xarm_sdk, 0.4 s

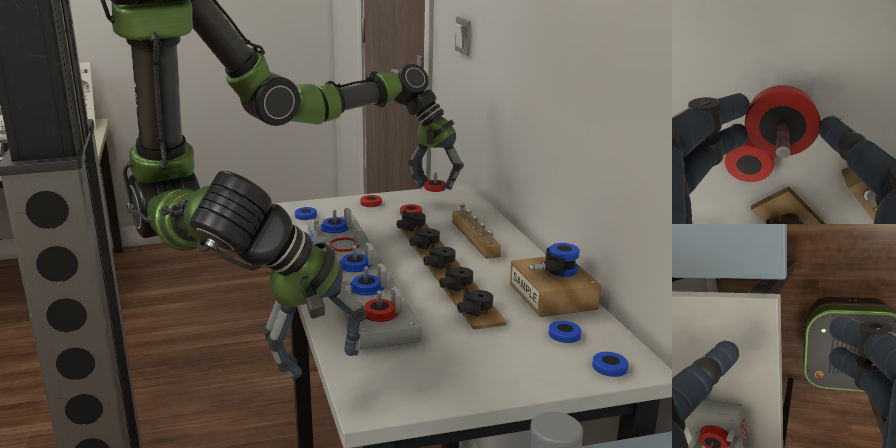R 245 -450 971, 13 1 -99, -99 -8 -13, 62, tips 0 -40 146, 12 39 147, -12 39 147. L 665 334 900, 1 0 -100, 76 -65 1, 47, tips 0 33 146, 12 -31 147, -12 -32 147. Base. Camera 108 -1292 1510, 18 91 -39, 98 -20 -3
right.set_servo_cartesian([245.5, -449.6, 971.4, -172.3, 0.2, -85.2])
right.set_gripper_position(419)
right.move_thumb(0.0, -40.5, 146.0)
right.move_index(11.5, 38.7, 146.8)
right.move_middle(-11.5, 38.9, 146.8)
left.set_servo_cartesian([664.6, 334.4, 899.5, 179.6, -0.2, 49.4])
left.set_gripper_position(320)
left.move_thumb(0.0, 33.0, 145.9)
left.move_index(11.5, -31.4, 146.9)
left.move_middle(-11.5, -31.7, 146.6)
base.move(0.0, 0.0, 0.0)

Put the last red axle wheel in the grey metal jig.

right.set_servo_cartesian([245.3, -449.8, 971.4, -172.3, 0.2, -85.2])
right.set_gripper_position(424)
right.move_thumb(0.0, -40.9, 146.0)
right.move_index(11.5, 38.6, 146.8)
right.move_middle(-11.5, 38.6, 146.8)
left.set_servo_cartesian([571.8, 252.0, 918.4, 180.0, -0.1, 31.7])
left.set_gripper_position(306)
left.move_thumb(0.0, 31.8, 145.9)
left.move_index(11.5, -29.9, 146.8)
left.move_middle(-11.5, -30.1, 146.0)
base.move(0.1, 0.0, 0.0)
